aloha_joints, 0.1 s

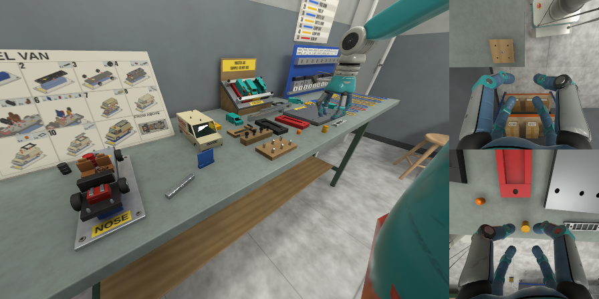R joints 25 104 -58 80 113 -60 118, 300 -695 73, 1 0 -100, -73 -68 -1, 42, tips 0 -28 123, 28 0 123, 0 28 123, -28 0 123. L joints 116 81 -106 127 -69 74 -80, 353 279 240, 0 0 -100, -78 -62 0, 44, tips 0 29 123, 29 0 123, 0 -28 123, -29 0 123. Torso joints 486. Base. Head -41 32. Camera 144 -58 251, 65 -55 -53, -65 -76 0
[2.032, 1.414, -1.841, 2.224, -1.197, 1.297, -1.400, 0.35, 0.000, 0.029, 0.123, 0.029, 0.000, 0.123, 0.000, -0.028, 0.123, -0.029, 0.000, 0.123, 0.434, 1.822, -1.006, 1.402, 1.979, -1.050, 2.059, 0.34, 0.000, -0.028, 0.123, 0.028, 0.000, 0.123, 0.000, 0.028, 0.123, -0.028, 0.000, 0.123, 0.486, 0.000, 0.000, 0.000, -0.707, 0.557]

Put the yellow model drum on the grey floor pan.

[2.032, 1.414, -1.842, 2.225, -1.197, 1.298, -1.400, 0.35, 0.000, 0.029, 0.123, 0.029, 0.000, 0.123, 0.000, -0.029, 0.124, -0.029, 0.000, 0.123, 0.422, 1.793, -1.013, 1.369, 1.979, -1.034, 2.043, 0.34, 0.000, -0.027, 0.123, 0.028, 0.000, 0.123, 0.000, 0.028, 0.123, -0.029, 0.000, 0.123, 0.486, 0.000, 0.000, 0.000, -0.707, 0.557]
